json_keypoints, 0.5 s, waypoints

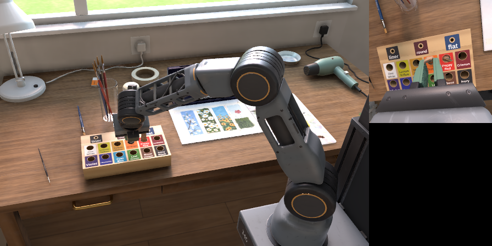R 431 -375 92, -2 -53 -85, -100 2 1, 15. Base. Camera 525 496 794, -23 -76 -61, -96 27 3
{"arm": {"points": [433.6, -311.4, 194.5, 449.0, -374.9, 92.3, 413.9, -374.2, 92.6]}, "base": [0.0, 0.0, 0.000]}

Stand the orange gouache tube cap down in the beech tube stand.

{"arm": {"points": [434.1, -309.6, 171.6, 442.0, -373.0, 69.5, 422.0, -372.5, 69.6]}}
